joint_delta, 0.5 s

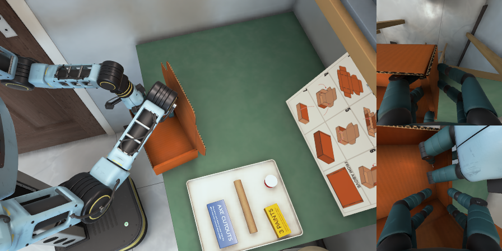R joints 29 -8 -33 71 29 -83 -51, 486 79 74, 4 43 -90, 8 90 44, 28, tips 19 -21 131, 19 23 132, -19 23 132, -19 -20 131. L joints 4 15 -29 106 11 -85 -58, 430 115 27, 27 -10 -96, 2 100 -9, 9, tips 19 4 128, 19 -22 129, -19 -19 130, -19 3 129. Torso joints 763. Base. Camera 411 -405 901, 14 41 -90, 92 -40 -4

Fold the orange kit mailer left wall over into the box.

R478545521649511379531501t500498500i500499499m500499499r500498500 L498501499506499497501499t500499500i500500500m500504499r500496498 T499 B500500500
